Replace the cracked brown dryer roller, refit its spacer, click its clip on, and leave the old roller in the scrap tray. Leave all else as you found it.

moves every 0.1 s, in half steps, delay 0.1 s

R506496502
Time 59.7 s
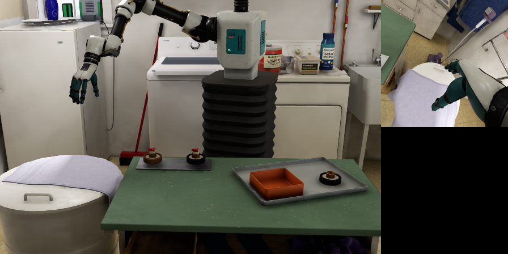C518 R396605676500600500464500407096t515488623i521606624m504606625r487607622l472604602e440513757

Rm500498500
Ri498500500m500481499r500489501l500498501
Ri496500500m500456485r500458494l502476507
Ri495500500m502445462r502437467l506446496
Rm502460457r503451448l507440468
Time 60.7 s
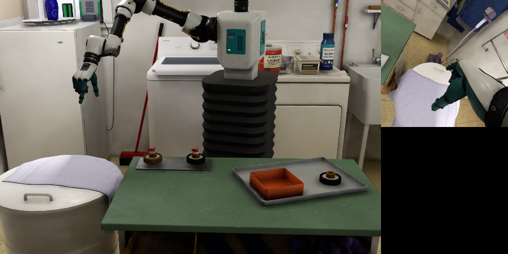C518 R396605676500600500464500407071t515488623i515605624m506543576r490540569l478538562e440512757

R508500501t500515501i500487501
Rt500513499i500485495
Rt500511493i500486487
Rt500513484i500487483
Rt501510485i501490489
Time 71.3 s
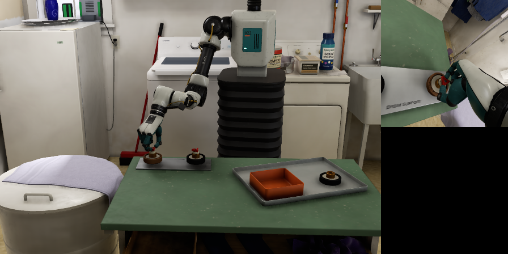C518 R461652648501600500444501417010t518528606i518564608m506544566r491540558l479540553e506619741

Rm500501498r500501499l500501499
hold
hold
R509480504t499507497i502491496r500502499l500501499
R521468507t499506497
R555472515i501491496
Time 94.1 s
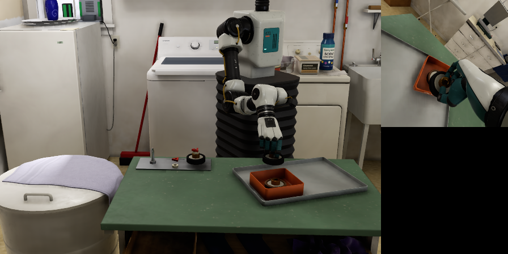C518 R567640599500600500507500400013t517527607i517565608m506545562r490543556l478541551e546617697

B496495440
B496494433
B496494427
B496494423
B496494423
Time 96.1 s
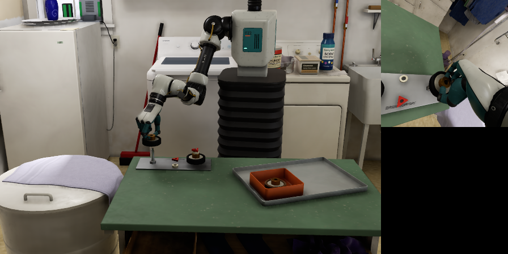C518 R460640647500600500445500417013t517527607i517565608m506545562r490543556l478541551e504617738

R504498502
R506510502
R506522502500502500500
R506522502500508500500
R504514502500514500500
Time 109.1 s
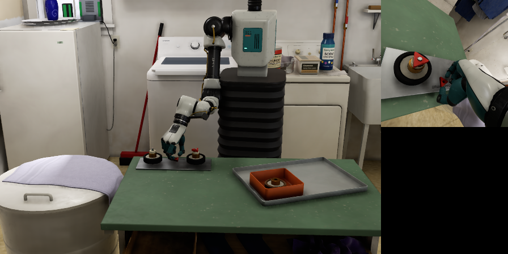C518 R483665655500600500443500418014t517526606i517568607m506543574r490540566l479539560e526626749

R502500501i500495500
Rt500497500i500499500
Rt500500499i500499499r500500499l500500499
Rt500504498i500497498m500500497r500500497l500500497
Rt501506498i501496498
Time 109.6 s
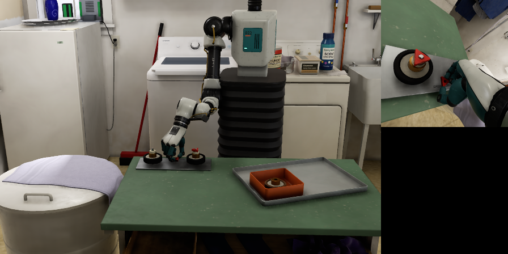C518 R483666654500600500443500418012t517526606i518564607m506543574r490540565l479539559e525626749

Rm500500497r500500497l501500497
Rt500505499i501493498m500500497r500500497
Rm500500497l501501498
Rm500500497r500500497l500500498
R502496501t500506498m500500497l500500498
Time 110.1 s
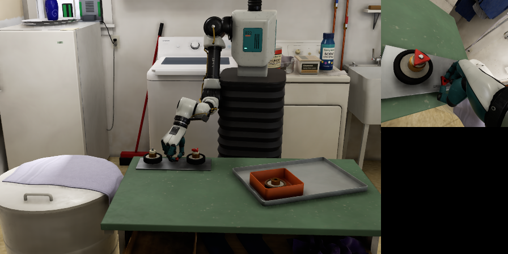C518 R483666654500600500443500418010t518528606i518564608m506543568r490540560l479540555e525626749

R502482501t500506497i502492496m500500497r500501497l500500498
R500462500m500500497l500501498
R491434496m500501498r500501498
R475416494m500501498l500501499
R449416487500498500500m500501499r500501499l500501499
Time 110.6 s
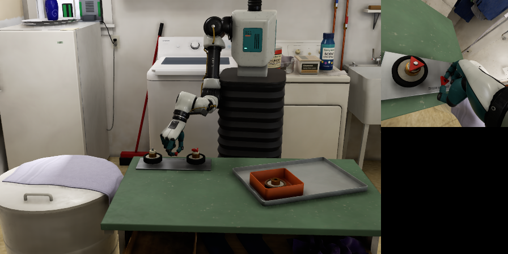C518 R482658654500600500443500418010t518528606i518564608m506544564r490541557l479540552e525626748

R427430482
R415456479500498500500
R417478480500498500500r499501499
R441498486500498500500
R466508492
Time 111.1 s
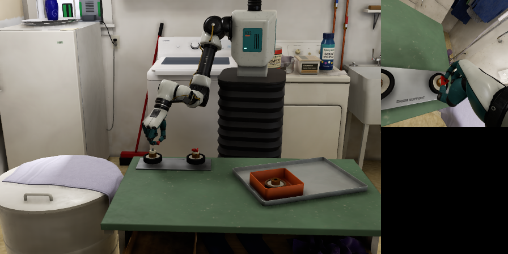C518 R462647649501600500445500417011t518528606i518564608m506544563r490543556l478541551e506619740

R490508498
hold
hold
hold
R502504501
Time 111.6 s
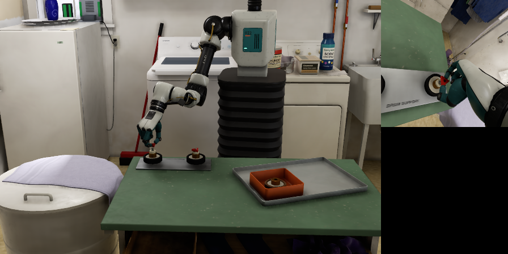C518 R461648649500600500445500417011t518528606i518564608m506544563r490543556l478541551e505619740

R502512501
R502516501
R504514502
R503508503
hold
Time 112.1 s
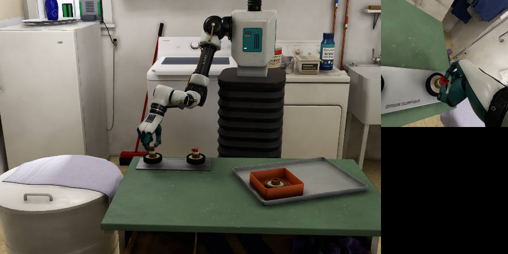C518 R461652649500600500445500417011t518529606i518565608m506544563r490543556l478541551e506619741

hold
hold
R502498501t500503499i500495498
Rt500499500i500499500
Rt500498500i500502500
R502494501t499497500i500503500
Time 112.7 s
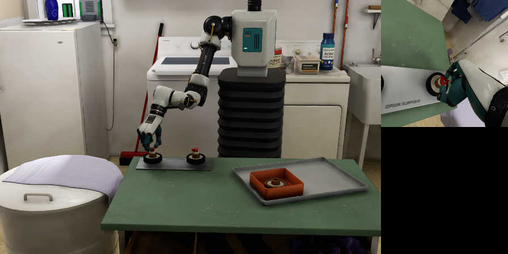C518 R461652649500600500445500417012t518528606i518565608m506544563r490543556l478541551e506619741

R501488498t500498500
R502482496m500500501r500500501
R501482498m500499505r500498504l500499504
Rt500505500i500495500m500499511r500498510l501498508
R502494501
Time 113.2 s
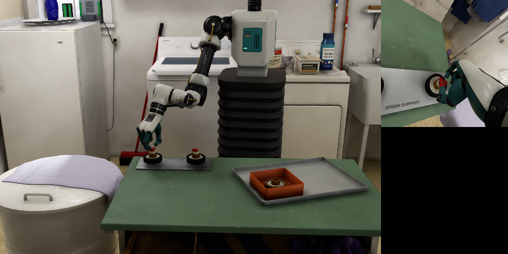C518 R461650648500600500445500417015t518526606i518567608m506544566r490541559l478540554e506619740

R502498501i500495500
R502500501t499502500i500496500
R502504501t499502500
R502512501t499502500
R504518502t500502500
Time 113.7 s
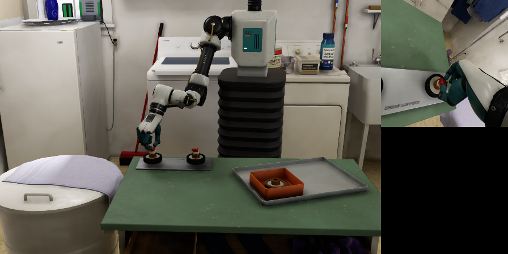C518 R460651648500600500445500417004t517532606i518560608m507543574r490541566l479539559e506618740

R503526503t501501499i501497499r500500499
R505532504t501504498i501494498m500500497r500500497l500500498
R505532504t501507497i501492497
R504526502t501506498i501493498m500500497r500500497l501500497
R502510501i501494499m500500497r500500497
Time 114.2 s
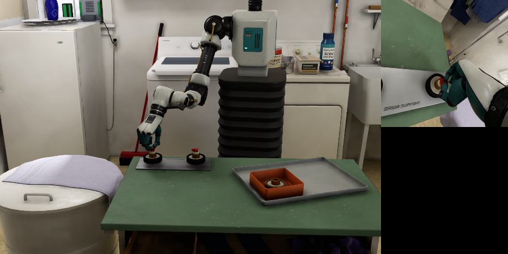C518 R461652648500600498445498417002t517534604i519557605m507543571r490541563l479539557e506619740

R502496501m500500497l501501498
R504488502m500500497r500500497l500500498
R505484504t500491503i498511503m500501504r500500505l500500504
R505482504t499484502i497519502m500502504l500499505
Rt499487502i498516501
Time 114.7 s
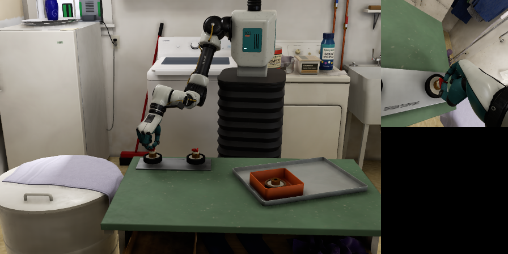C518 R460650648500600500445500417011t518529606i517565608m507544572r490540565l479539559e505619740

Rt499494500i499506500m500499503r500500501l500500501
hold
Rt500501500i500499500
Ri500499500
hold
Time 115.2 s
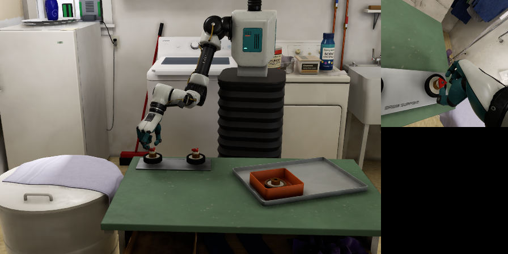C518 R460650648500600500445500417019t517523606i517571608m507543575r490540566l479539560e505618740

R504498502
R507506505500504500500
R507512505500506500500
R505514504
R501510503
hold
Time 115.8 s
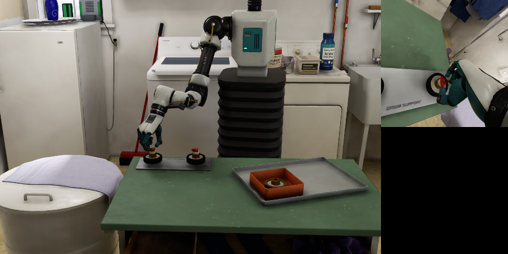C518 R461652648500600500443500418018t517523606i517571608m507543575r490540566l479539560e507619740

hold
hold
Rt501504500i501495500
R504496502
Rt500504500i500495500
Ri500495500
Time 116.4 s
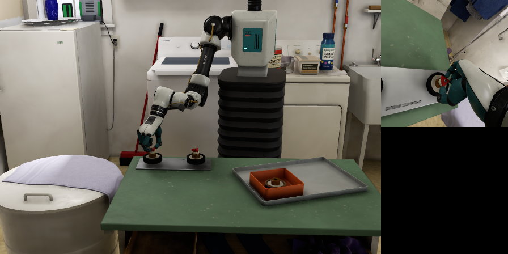C518 R461653648500600500443500418014t518526607i518567608m507543575r490540566l479539560e507619741

Rt500501500i500499500
Rt500500499i501497499m500500499
Rt500504498i501494497m500500497r500500497l500500497
Rt500506497i501492496l501500497
R502494501m500500497r500500497
R504492502t501508497i502490496m500500497r500500497l501501497
R502490501m500500497
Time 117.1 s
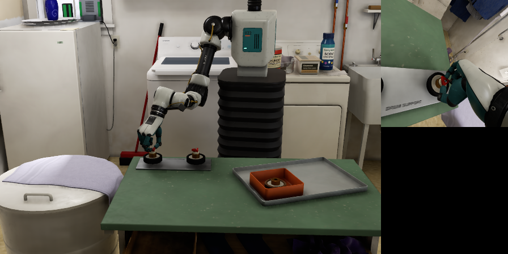C518 R461653648501600500443500418011t517528606i518565608m507544570r490540562l479539556e507619740

R502488501m500500497r500500497l500500498
R502488501m500500497r500501497l500500498
hold
Rm500500497r500501497l500501498
hold
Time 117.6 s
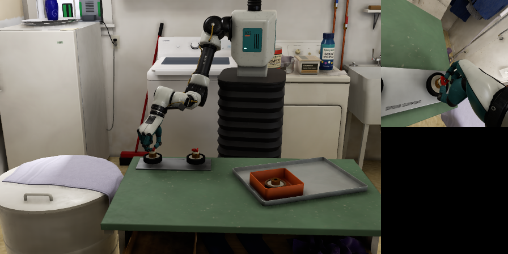C518 R461653648501600500443501418010t518528607i518564609m507544566r490541558l479540553e507619741

hold
R504494502t500504498i500495497
R504498502t500500499i500499500m500500501r500500501l500500501
Rt500498500i500502500
R502496501t500499500i500501500
R502482501t500497500i500502499
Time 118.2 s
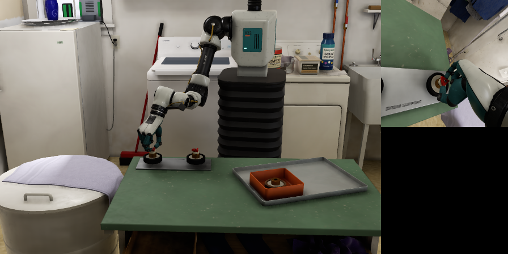C518 R461652648500600500443500418012t517527607i518566609m507544565r490541558l478541553e507619741

R503462503t500499500i500501500
R505434515t499491501i499511499m500500504r500500502l500500502
R507414529t498491501m500500506r500498503
R511412550t498493500m500500506r500499506l501498503
R516422565t499498499m499500504l501498503
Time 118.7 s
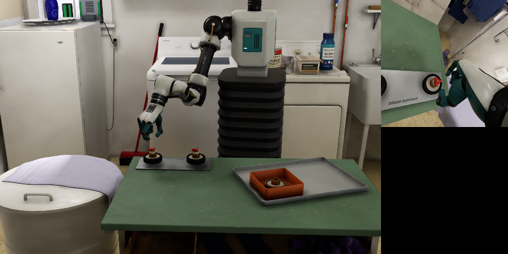C518 R462639652500600500443500418026t516518608i517576608m507543570r490540560l478541554e505619741

R516452564t500500499m499500503l501499503
R514478549m500500502r500500502
R508494527r500500502l500500502
Ri500499500
hold
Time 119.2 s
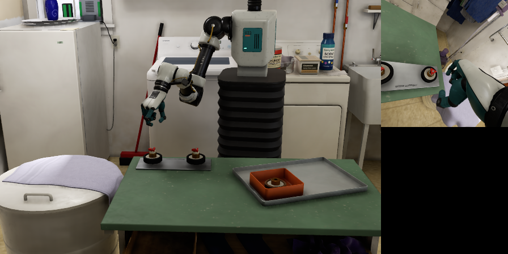C518 R464631663500600500443500418028t516517607i517577608m506543574r490540566l479539559e501621750

Rl500500501
hold
hold
hold
hold
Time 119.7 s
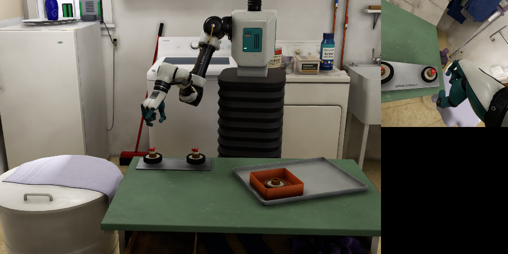C518 R464631663500600500443500418027t516517607i517576608m506543574r490540566l479539560e501621750

hold
hold
hold
hold
hold
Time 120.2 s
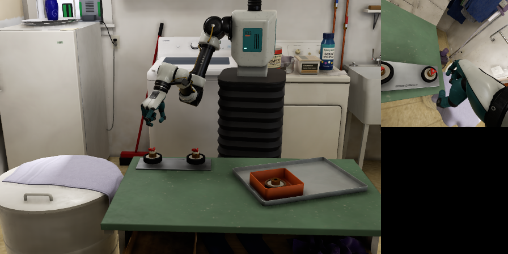C518 R464631663500600500443500418027t516517607i517576608m506543574r490540566l479539560e501621749

done
